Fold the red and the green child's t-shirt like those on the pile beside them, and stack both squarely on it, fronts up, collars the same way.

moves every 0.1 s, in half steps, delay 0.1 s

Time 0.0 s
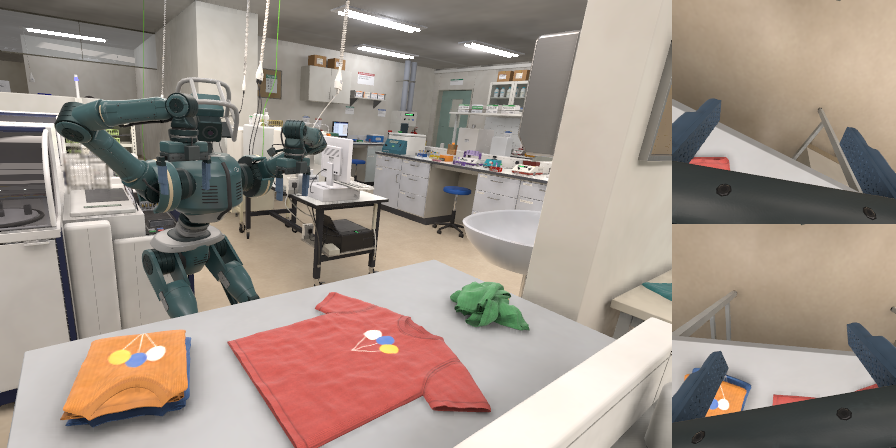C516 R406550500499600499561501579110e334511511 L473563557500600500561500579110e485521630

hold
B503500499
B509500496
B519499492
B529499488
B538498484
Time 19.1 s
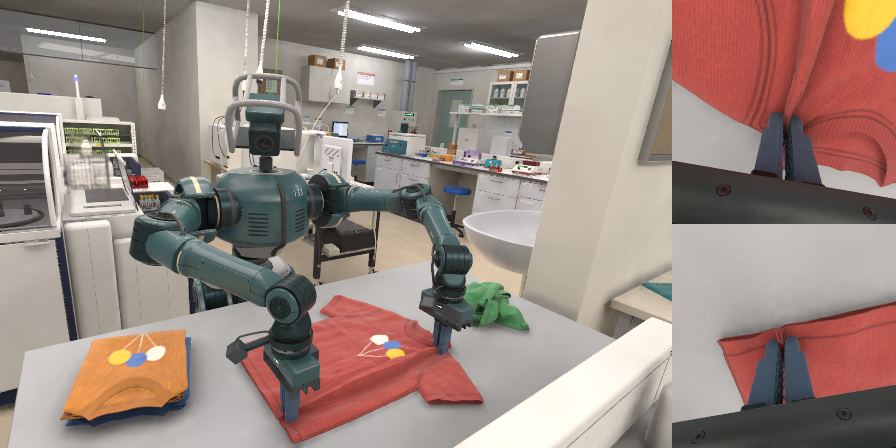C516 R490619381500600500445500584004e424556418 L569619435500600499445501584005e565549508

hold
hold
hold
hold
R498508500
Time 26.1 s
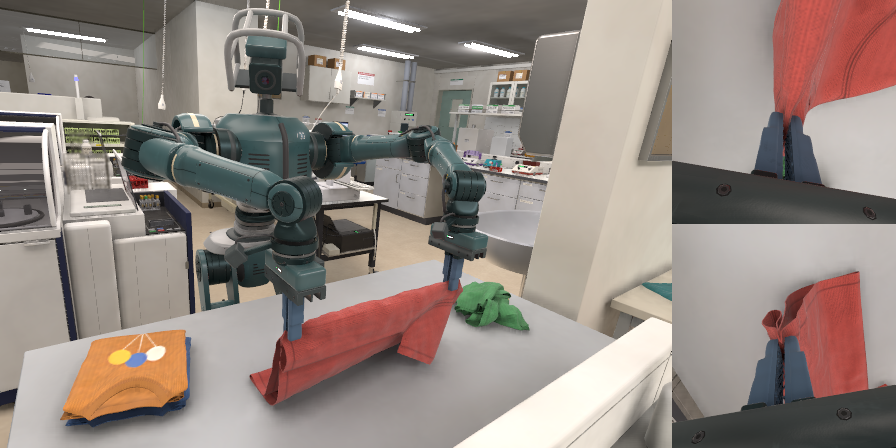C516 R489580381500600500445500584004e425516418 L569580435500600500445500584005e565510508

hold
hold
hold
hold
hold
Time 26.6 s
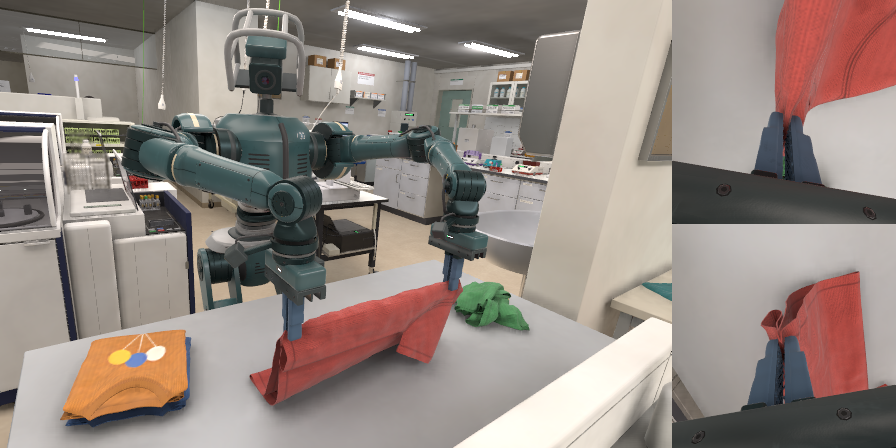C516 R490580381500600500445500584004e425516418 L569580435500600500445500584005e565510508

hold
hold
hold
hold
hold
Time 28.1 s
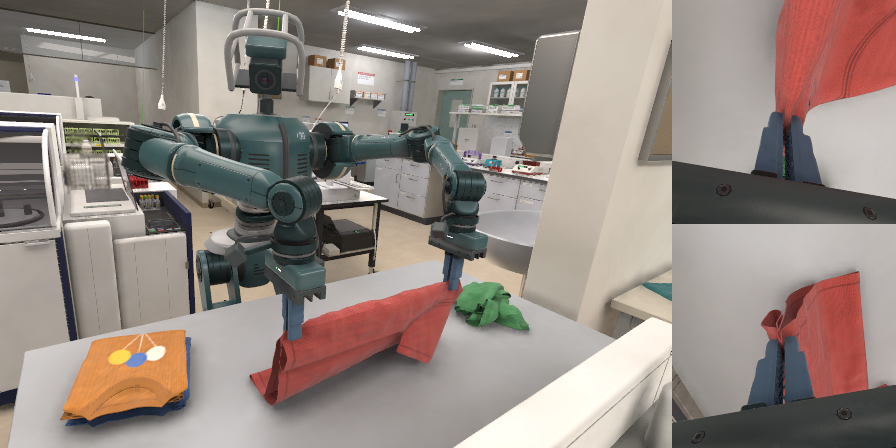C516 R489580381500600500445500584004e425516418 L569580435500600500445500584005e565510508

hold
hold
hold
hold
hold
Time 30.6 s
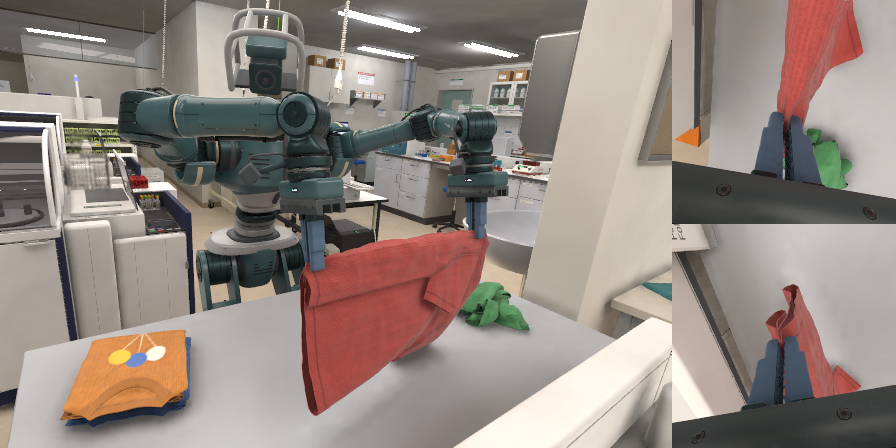C516 R498548380512598482447522582004e423501420 L579549433512598482446522582005e567495518

R514452491490500494500 L519450494492500494500e494476508
R514452491490500494500 L519450494490500494500
R516452490492500494500 L519452492490500494500
R516456490492500494500 L517458492492500494500
R514462491493500495500 L515462493493500495500
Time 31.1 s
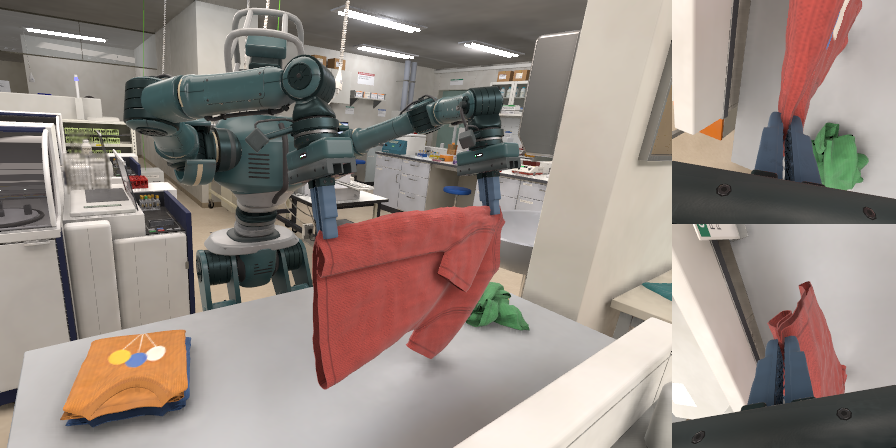C516 R502535378517595474448531580004e425496422 L584536431517595474448531580005e566491519

R508472492493500497500 L511472495495500497500
R505480495 L507480496495500497500
R503490497498500498500 L503490497
hold
hold
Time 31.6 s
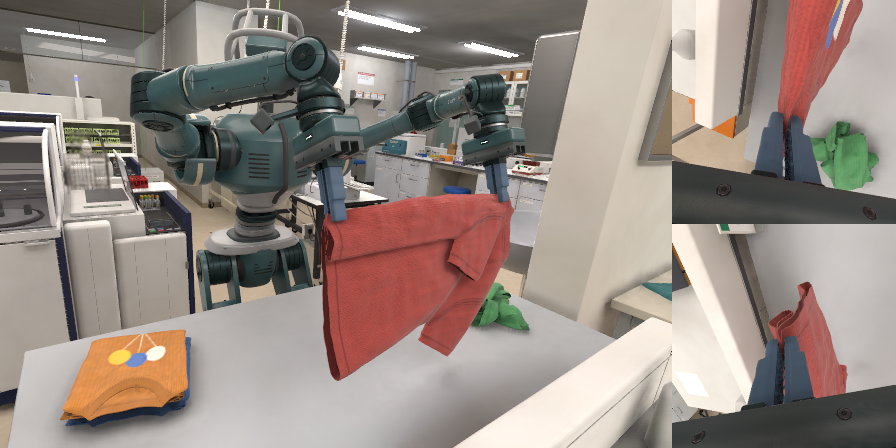C516 R504531377519594471449534579004e426495423 L586531430519594471449534579005e566489520

hold
hold
hold
hold
hold
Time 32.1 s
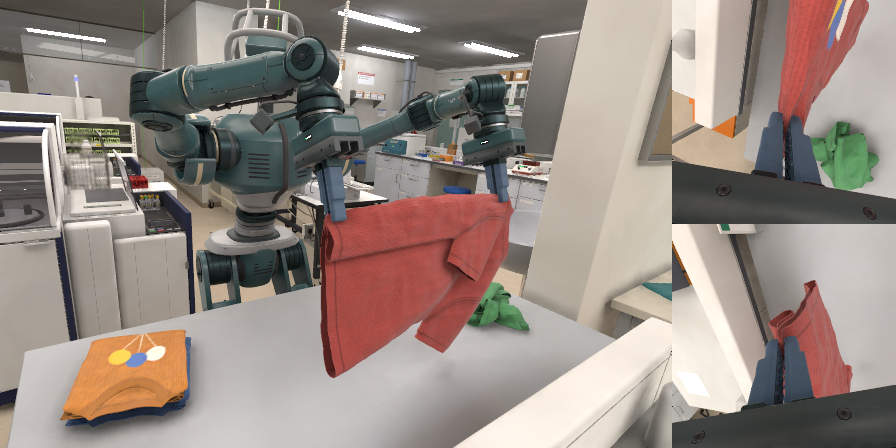C516 R504531376519594471449535579004e426495423 L586532430519594471449534579005e566489520

hold
hold
hold
hold
hold
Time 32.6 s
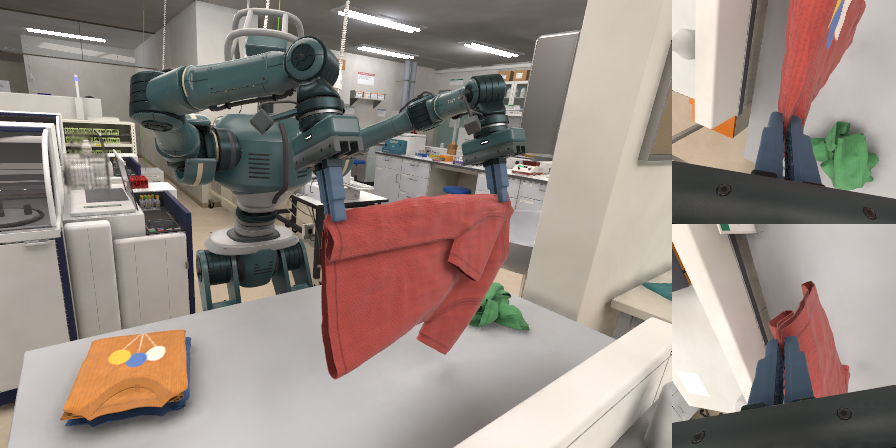C516 R504531376519594471449535579004e426495423 L586532430519594471449534579005e566489520

R495504505 L497504507
R492508512 L494508512
R488514519 L490512519
R483518524 L485516524
R478522530 L480522531
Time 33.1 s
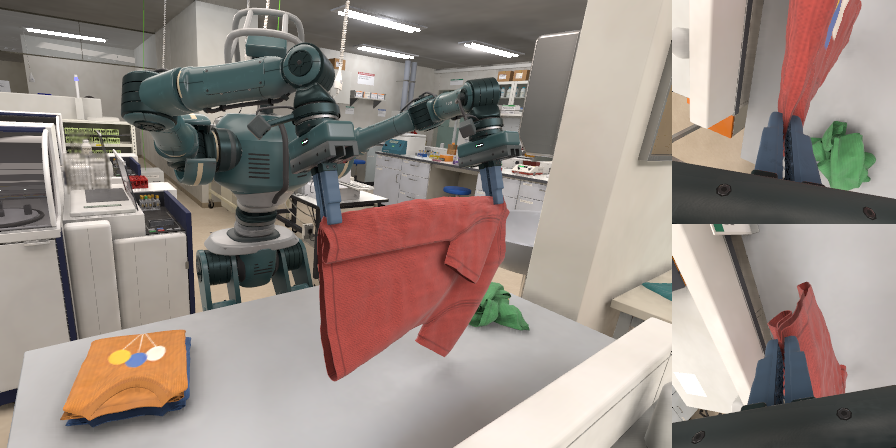C516 R501534381519594471449535579004e421495422 L583535434519594471449535579005e568489524

R477526534 L477524534
R477528536 L477526534
R477530534502500502500 L479528533502500500500
R478530532 L481532533
R478532532 L481532533e509498529
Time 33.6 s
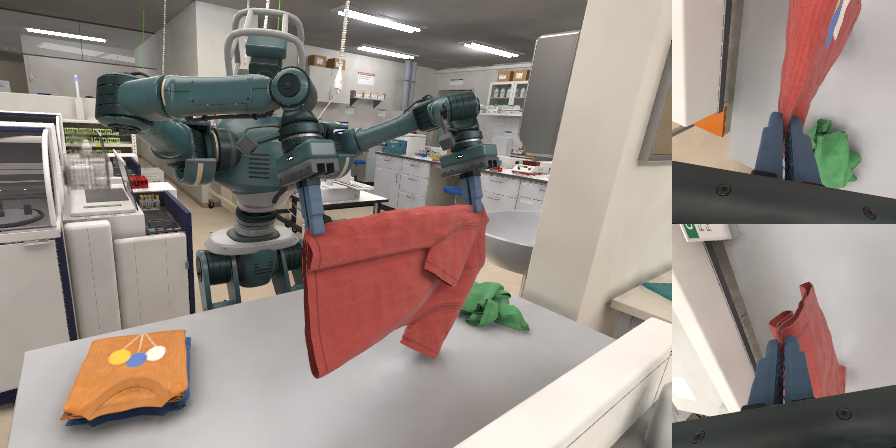C516 R496541389519594471449534579004e412497420 L578542443519594471449534579005e572490533

R479532533e473500500 L480532531
R478532532e473502500 L480530531
R478532532 L480532531
R480536531 L480534531
R480534529 L480534529
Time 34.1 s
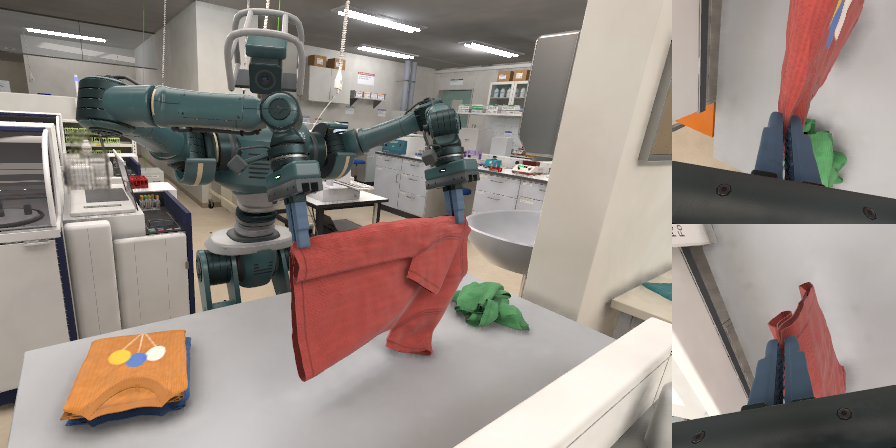C516 R490550398519594471449534579004e405499420 L572550451519594471449534579005e575491540

R478534530 L482534529
R478536530 L482536529
R480536529 L482536531
R482536529 L482536531
R480534529 L482536529
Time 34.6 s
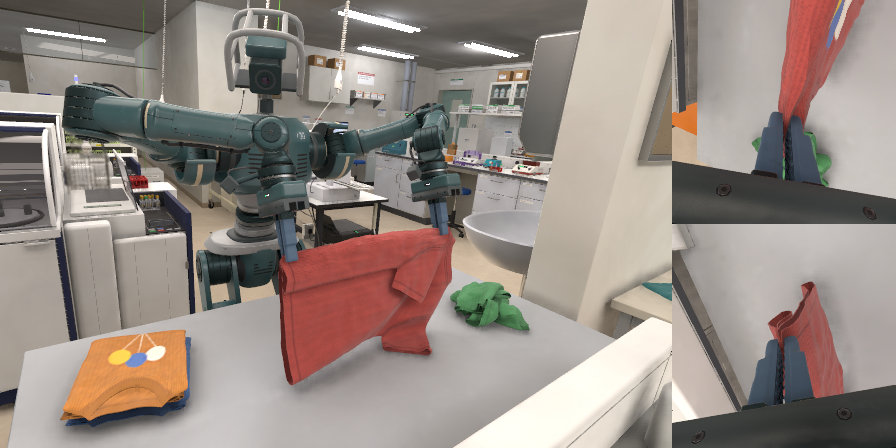C516 R485559405519594471449535579004e400502419 L567560459519594471449534579005e577494546

R480536529 L480536529
R480536529 L482536529
R480536529 L482536529
R480534531 L482534531e503506514
R480534529e490506500 L482534531
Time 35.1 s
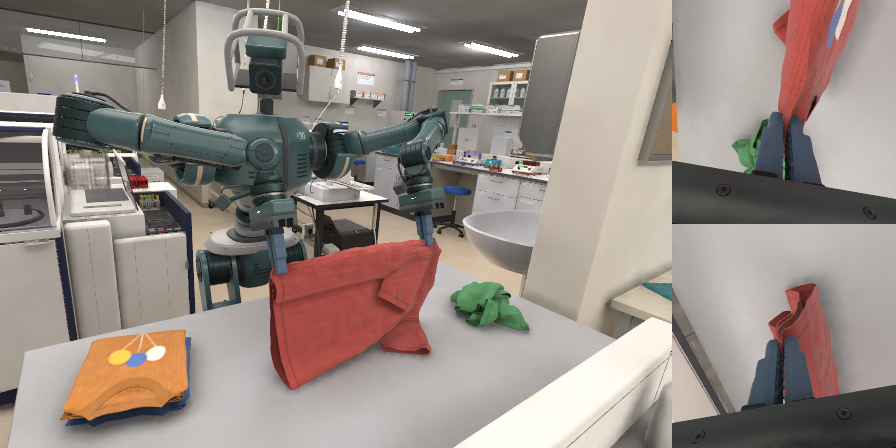C516 R480569413519594471449535578004e396506419 L562569467519594472449534579005e579497550

R480534529 L480534529e507518511
R480534529 L480536529e511534514
R478536532502500502500 L482536531e509532514
R478534532 L482534531
R480534531e491540496 L480532531
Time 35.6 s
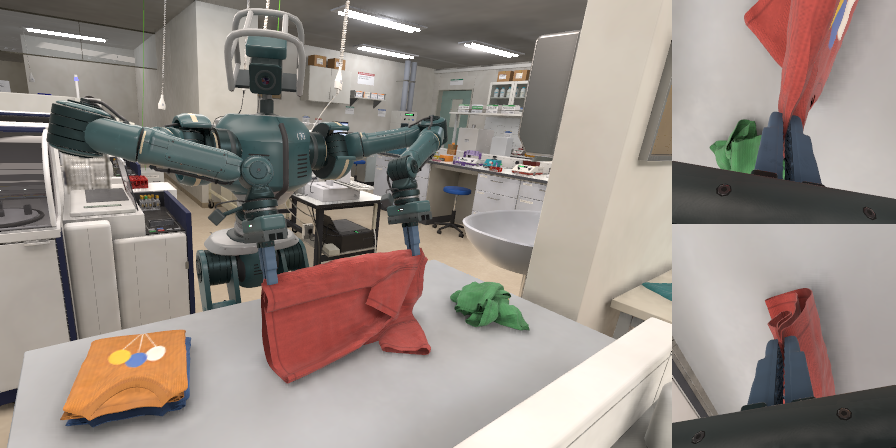C516 R475578421519594471449534579004e394509419 L557579475518594471449534579005e581503553

R480534531e485572495 L480534531
R480534529e479592499 L482534529e507528511
R479532527e479592505 L480534529e507538513
R480532529e482584510 L480534531
R480534529e485574514 L482534531
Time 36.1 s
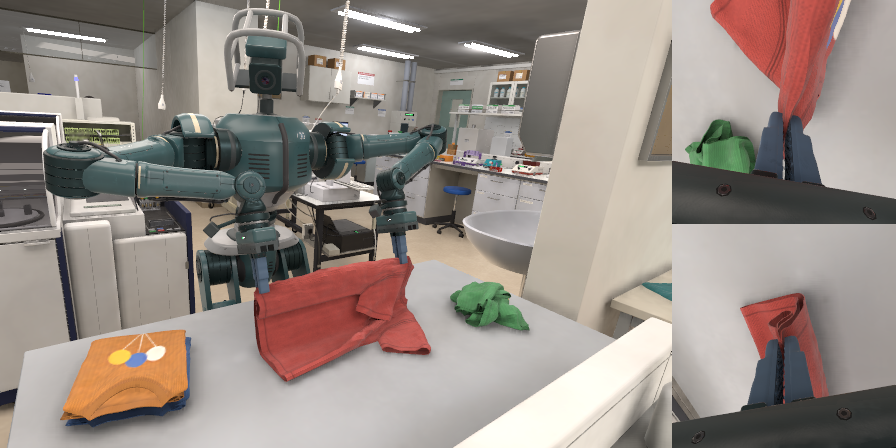C516 R470587429518594472449534579004e389531419 L551588483518594472449534579005e582510556

R480534529e483566516 L482534529
R482534529e484560518 L480536529e502530510
R482534529e484554518 L480536531e503540512
R482534529e482552520 L482536531e500534510
R480534529500500498500e481548525 L482534529e503526505
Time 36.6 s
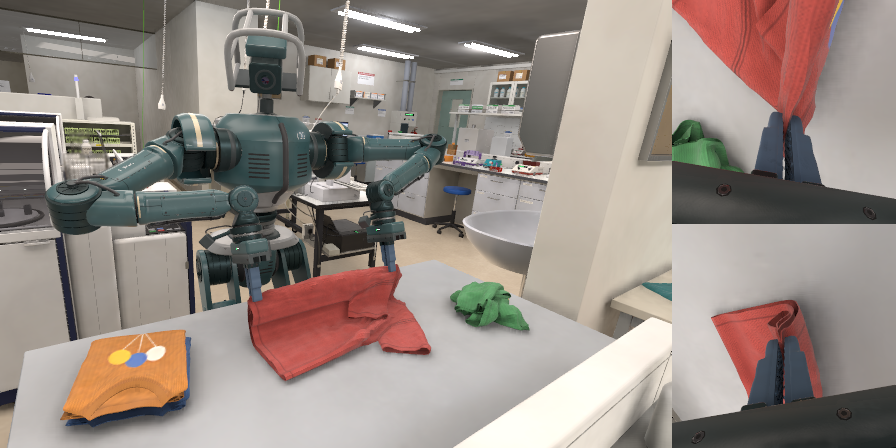C516 R464597437518594472449534579004e385547424 L546597491518594472449534579005e583518558

R480534529e483542524 L482534529e501530506
R480534529e485540526 L480536529e500538510
R482534529e483538526 L482536529
R484536528e485534526 L482536529
R482536529e485530524 L482536529e497532507
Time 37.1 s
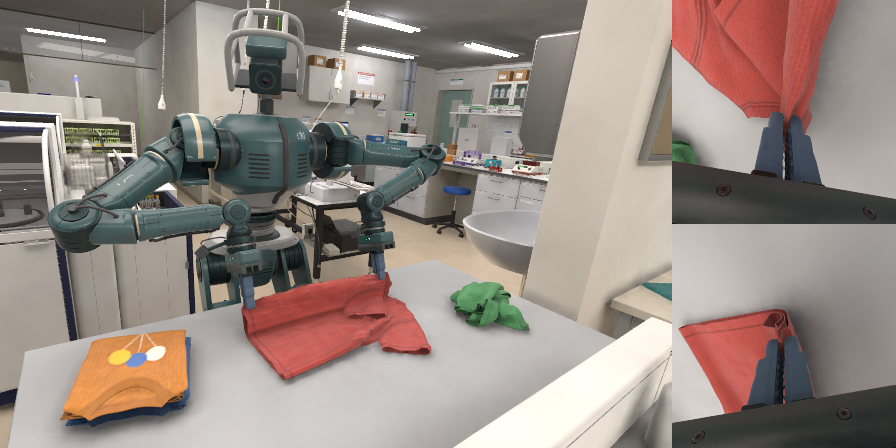C516 R459607446519594471449534579004e380557431 L541608499518594472449534579005e583526560

R481536527e483528526 L484536528e494540512
R485532524e485524524 L485534526
R486528522e486520522 L486530522
R489522517e489516517 L489522515
R492516510 L494516512
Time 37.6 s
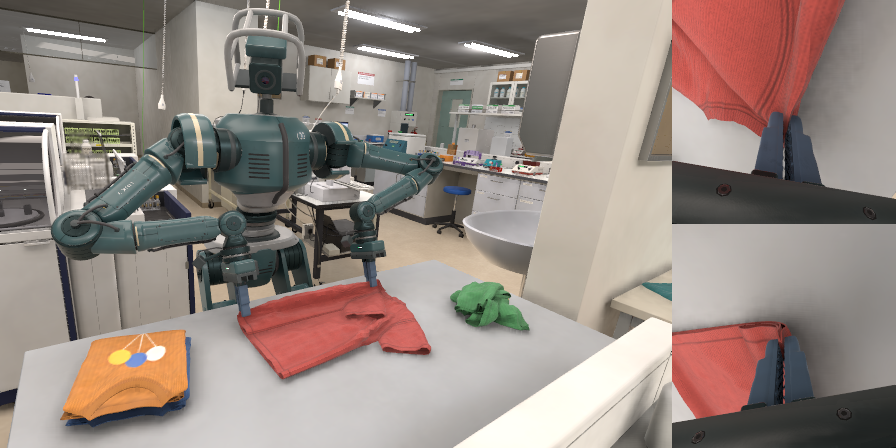C516 R455615451519594471449534579004e376563437 L537615505518594472449534579005e582533561

R497508505
L500502502
L500500500
hold
R500500500500500500509 L500500500500500498509
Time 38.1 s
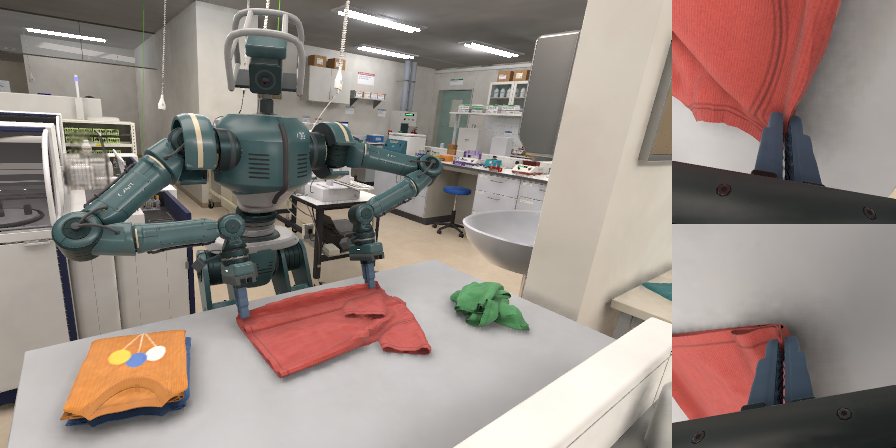C516 R455616452519594471449534579004e376564438 L537616506518594472449534579005e582534561

hold
L500500500500500500500
hold
R500500500500500500503 L500500500500500500503
hold
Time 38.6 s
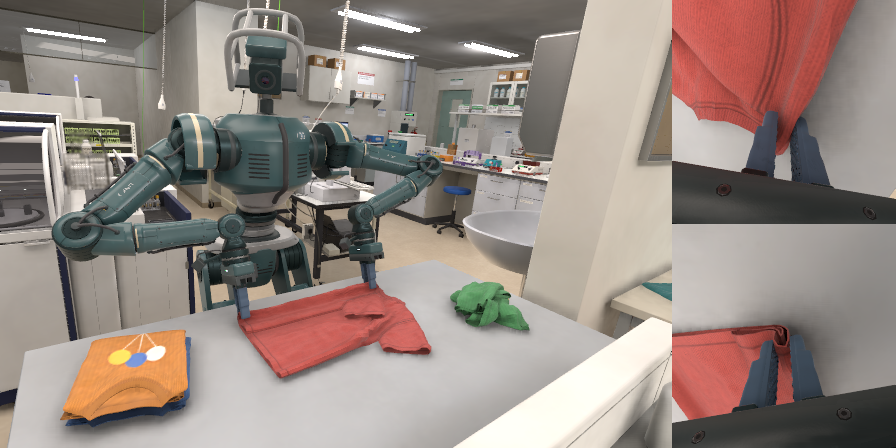C516 R455616452519594471449534579016e376564438 L537616506519594471449534579017e582534561

hold
R497500503505500503500 L497500503502500502500
R493500506507502505500 L495502505505498505500
R492498508508502506500 L493500506508498506500
R494496510510500506505 L494496508508500506505
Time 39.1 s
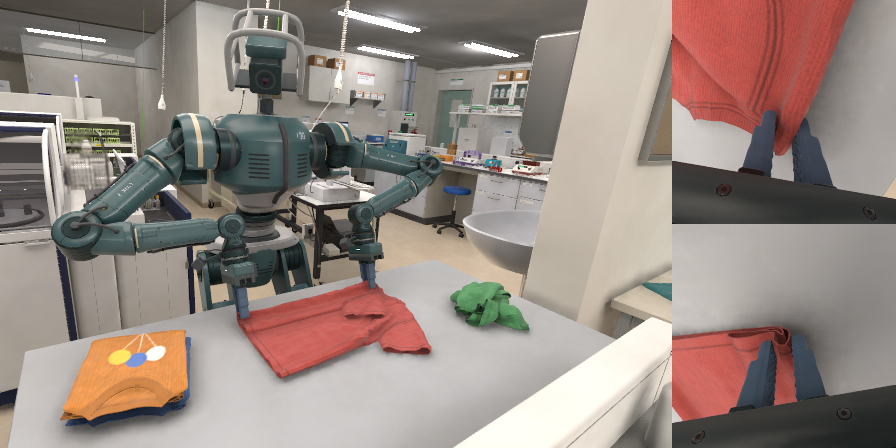C516 R454615453515596476448529581016e376563437 L536616507516596476447529580017e582533561

R496492509510498506500 L494492510509500504500
R494490508507500505500 L494490510509500504500
R495490507507500505500 L495490505507500505500
R497490503507500505503 L497490505507500505500
R498488502505500505500 L498488502505500505500
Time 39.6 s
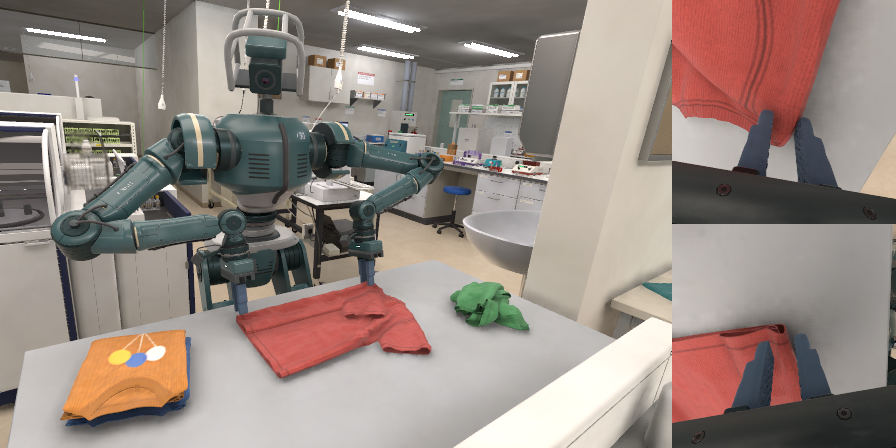C516 R453613455512598483447521582024e377562436 L535614508513598482446522581022e583531561

R498486502505500503500 L498486502505500505504
R498484502505500503500 L498484502505500505500
R498484500505500505500 L498484502505500503500
R500484500505500505500 L498484500505500503500
R500484500505500503503 L500484500505500503500
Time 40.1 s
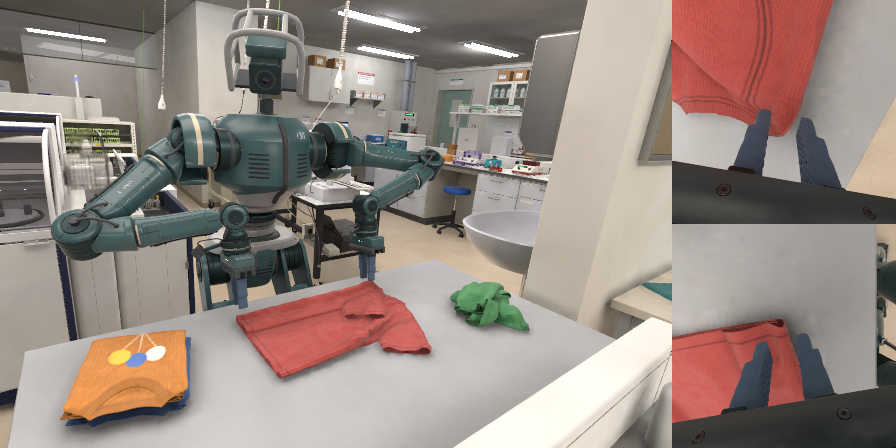C516 R452608455508599488447515583024e379562435 L534609509508599487446516582026e583529562

R500488500 L500488500
hold
L500500500502500500500
hold
hold
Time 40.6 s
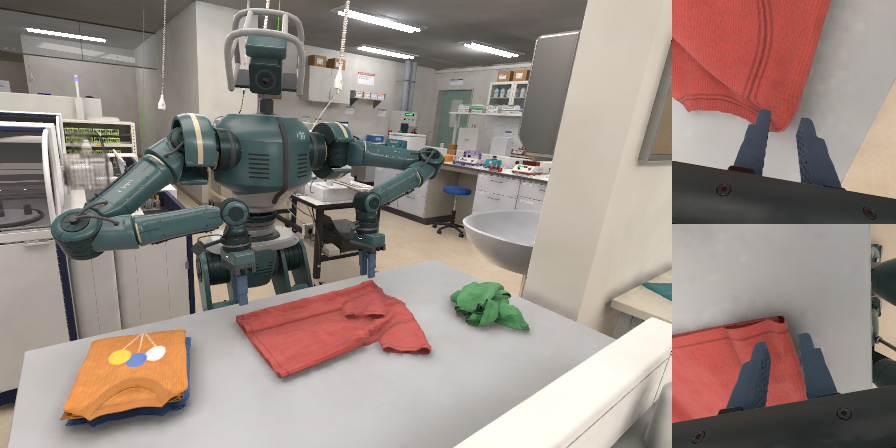C516 R452607455508599488446514583027e379561434 L534608509508599488446514583026e583528562

hold
R505496495 L504496491
R510492488502500502503 L508490480500500502504
R516488478 L512484464502500502500
R521484473502498502503 L514480452502500502500
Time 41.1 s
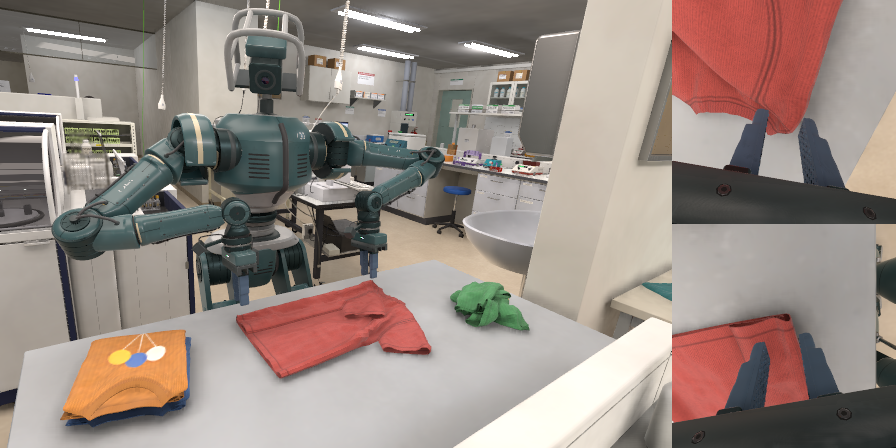C516 R454606453507599489446513583030e380560433 L536606505508599489445513583030e583526559

R525484466503498503500 L518478443503500503500e501476459
R528482461505500503503 L522476435503500503505e501474457
R530484460 L522480434505500503500
R530488460502500502503 L522484434505502503503
R530492458503500503500 L522488434
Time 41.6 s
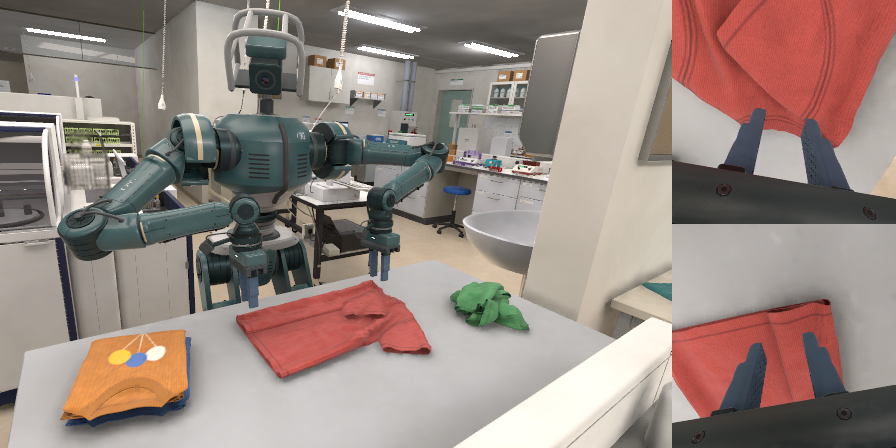C516 R461602443505600493446509584038e387559429 L541601488505600493446509583038e583522547

R530494458 L521490432503500503503
R530496460502500502500 L522492434505500503500
R530498460504498501500 L522496434
R530500458 L522500434502500502500
R530504458502500502503 L522504434
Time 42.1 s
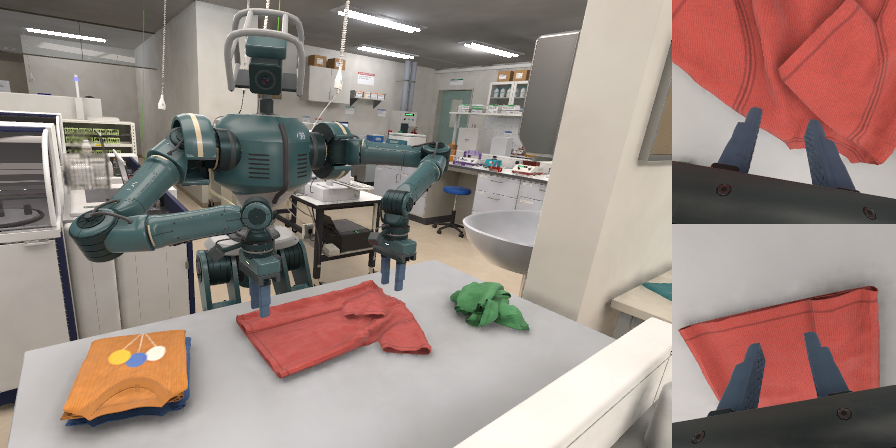C516 R470601431503600497445504583038e394558427 L548599468502600496445504584041e580521535

R530508458 L522508435502500502500
R530510458 L522512435
R530514458500500502500 L522516434500500502500e478508450
R530518458502500502500 L520520434500500502500
R532522458 L522524434502500502500
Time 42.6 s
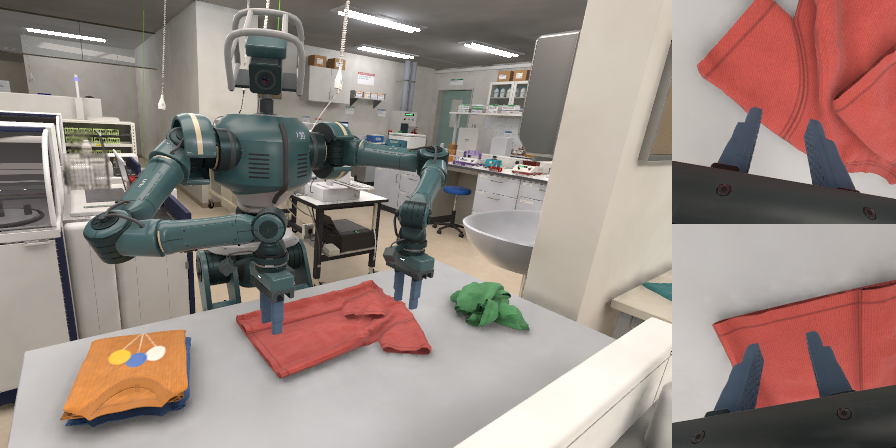C516 R478605420501600499445501584041e402558426 L553604450501600499445502584041e574524521

R530522458500500500500 L522526435
R527522463500500502500 L520526442
R524522468 L517524449500500500500
R519518475 L514520462
R512512481500500500500 L508514474500500500500
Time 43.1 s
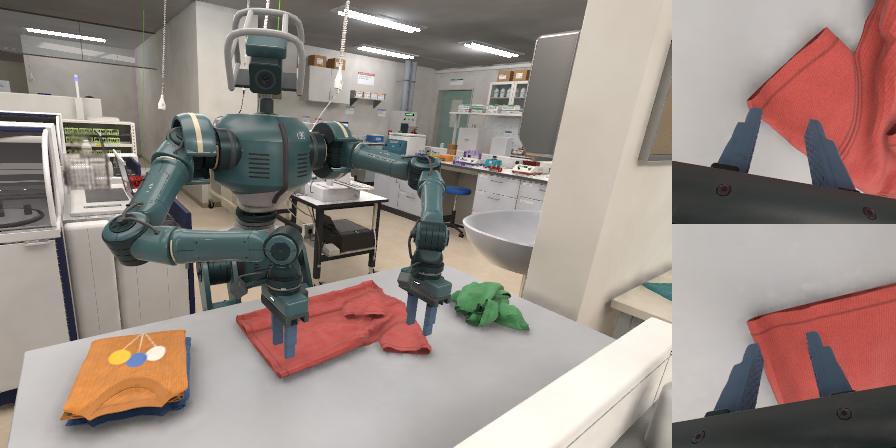C516 R483610412500600500445500583041e410559425 L558610438500600500445500584041e566530508

R506506490 L505506487
L501502496
hold
hold
R498508502 L500508502
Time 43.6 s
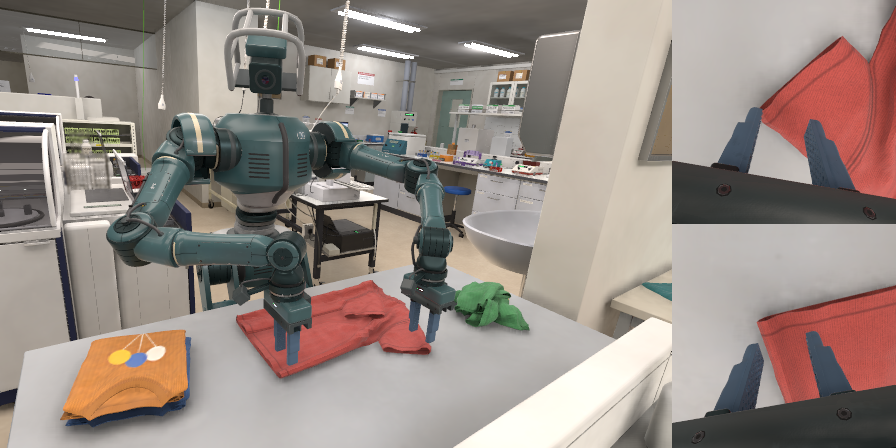C516 R484611411500600500445500583041e411559425 L558611436500600500446500584041e564531507

R498516502500502500500 L500518502
R498520502 L500524502
R500520502 L498524502
R498522502 L498522502
R498520502 L498520502
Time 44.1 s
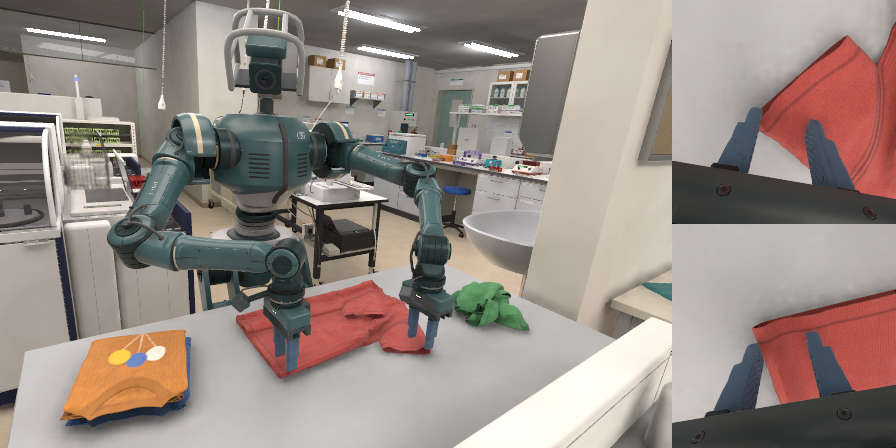C516 R484616411500600500446500584041e411561427 L558616437500600500446500584041e564534507

R498512500 L500514502
hold
hold
hold
R500502500 L500500500
